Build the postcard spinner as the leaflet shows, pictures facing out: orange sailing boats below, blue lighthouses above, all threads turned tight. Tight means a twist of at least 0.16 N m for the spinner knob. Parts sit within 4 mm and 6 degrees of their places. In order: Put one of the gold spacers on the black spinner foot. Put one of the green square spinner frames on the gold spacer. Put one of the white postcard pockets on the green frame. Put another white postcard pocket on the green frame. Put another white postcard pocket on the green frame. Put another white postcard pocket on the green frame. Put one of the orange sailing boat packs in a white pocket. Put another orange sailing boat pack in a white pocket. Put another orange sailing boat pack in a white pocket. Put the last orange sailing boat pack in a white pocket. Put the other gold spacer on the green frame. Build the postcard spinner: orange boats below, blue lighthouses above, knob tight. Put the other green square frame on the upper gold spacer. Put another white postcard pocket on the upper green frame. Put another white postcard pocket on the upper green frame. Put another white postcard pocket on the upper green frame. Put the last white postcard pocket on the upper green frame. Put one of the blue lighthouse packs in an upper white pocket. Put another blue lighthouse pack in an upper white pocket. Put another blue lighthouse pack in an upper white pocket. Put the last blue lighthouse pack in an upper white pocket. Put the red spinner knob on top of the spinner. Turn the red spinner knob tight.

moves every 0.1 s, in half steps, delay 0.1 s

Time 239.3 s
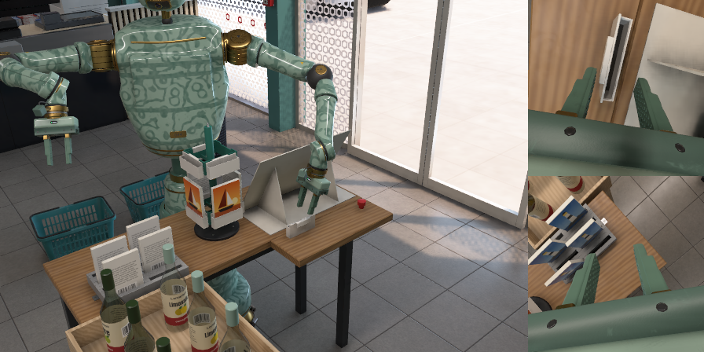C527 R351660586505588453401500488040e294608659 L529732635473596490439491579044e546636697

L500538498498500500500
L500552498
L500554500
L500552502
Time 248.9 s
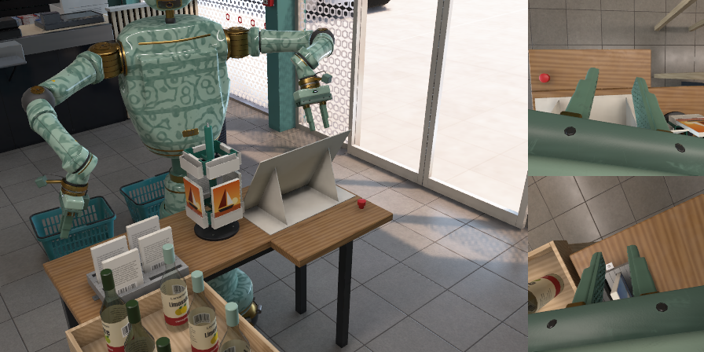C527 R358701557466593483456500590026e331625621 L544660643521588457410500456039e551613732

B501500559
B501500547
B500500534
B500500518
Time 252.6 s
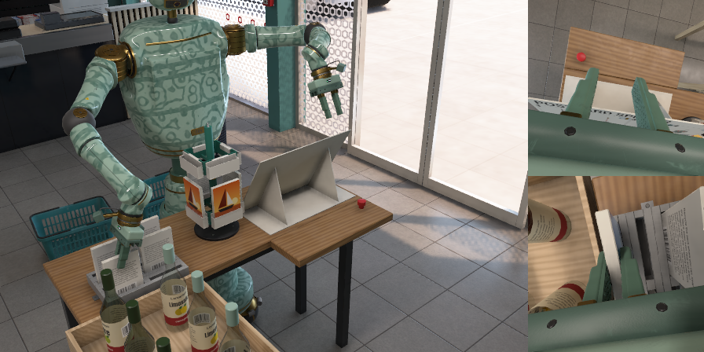C527 R391723550470593478440500580012e363638607 L557660667528588462419500441039e547613760

R498456499
R498440499
R504434502
R517432505500490500500
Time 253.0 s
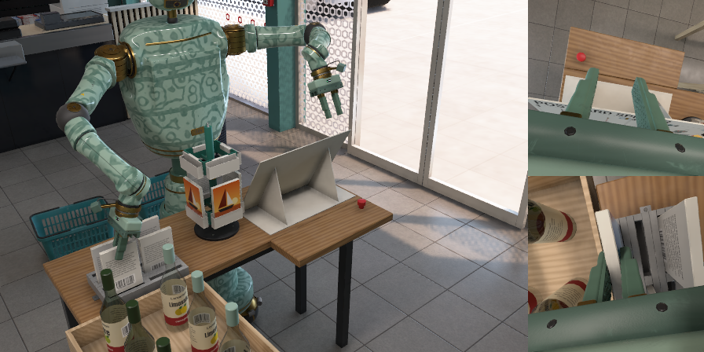C527 R391714550471593478440500580012e360633606 L557660667528588462419500441039e547613760

R533432510500476500500
R555424520500460500500
R574414526500448500500
R587406532500438500500
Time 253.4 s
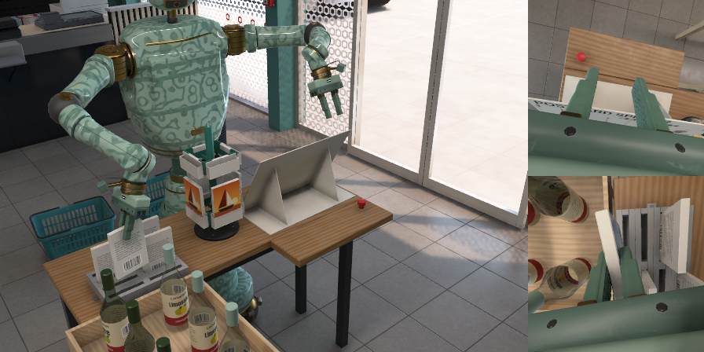C527 R400699553476593472424500565012e356625605 L557660667528588462419500441039e547613760

R592402534500432500500
R592402539500430500500
R591404542500428500500
R590404549500424500500
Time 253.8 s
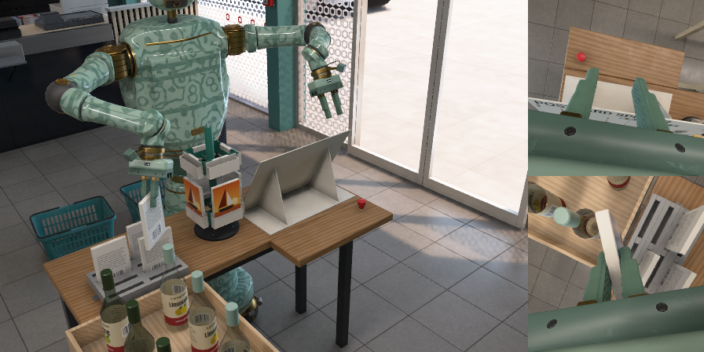C527 R419679560493593464402500521012e357616604 L557660667528588462419500441039e547613760

R587404556500420500500e506452501
R580404566503414499500e508452501
R572408575503410499500
R554418590501408498500
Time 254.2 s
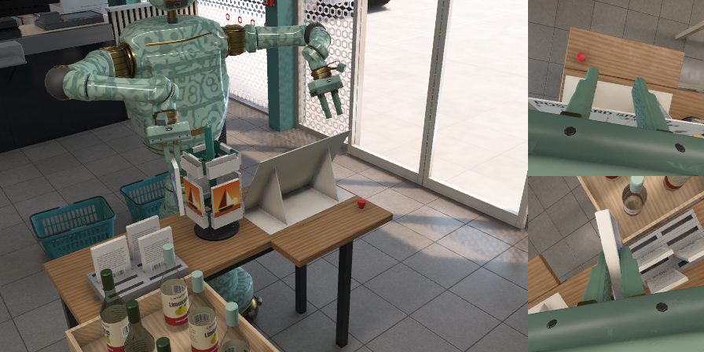C527 R437659573514593467408500461012e358606604 L557660667528588462419500441039e547613760

R537432599501406498500
R530444605502404501500
R532456606504404502500
R541464605504404502500
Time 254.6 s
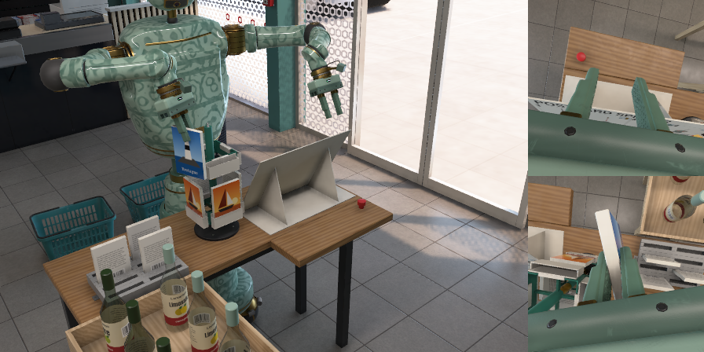C527 R445645593532593483454500411012e356600605 L557660667528588462419500441039e547613760

R550470605503404499500
R559478600503406499500
R563488595502408501500
R561502584502416501500
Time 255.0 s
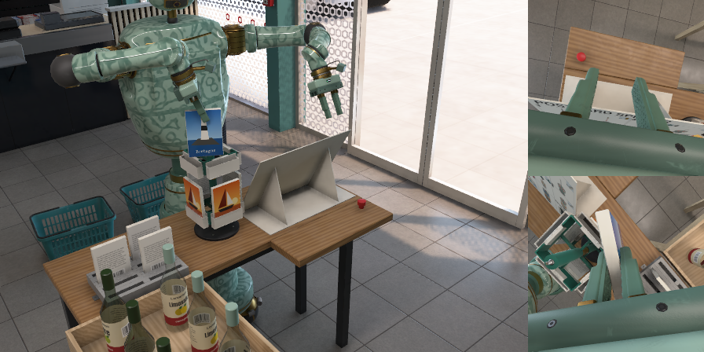C527 R456640615535593509522501402012e364598605 L557660667528588462419500441039e547613760

R551516568502432501500
R532530542503458499500
R512538518501480498500
R500528504
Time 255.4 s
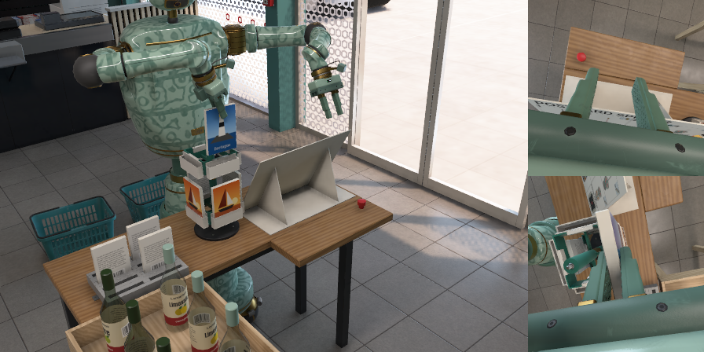C527 R465644627527593523560503420012e379598604 L557660667528588462419500441039e547613760

R498508499500500500500
hold
hold
R498506504
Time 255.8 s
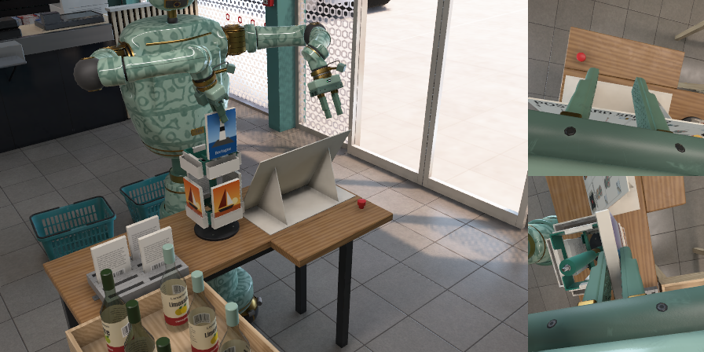C527 R465646627527593524561502421012e379600604 L557660667528588462419500441039e547613760

R496514505501502498500
R496518505503502499500
R496516505
R498516505
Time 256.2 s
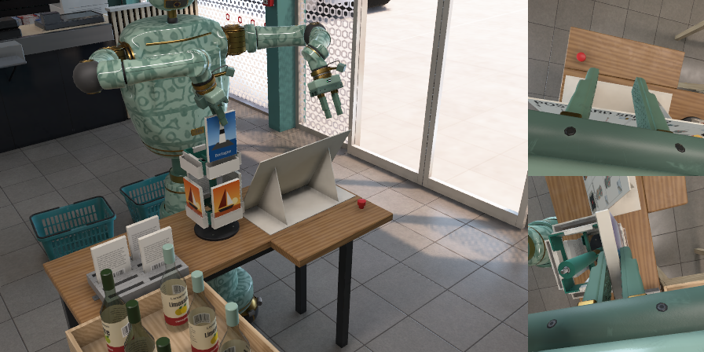C527 R465649628528593524560503420012e379602604 L557660667528588462419500441039e547613760

R498518504
R498526504
R497534501
R498538499
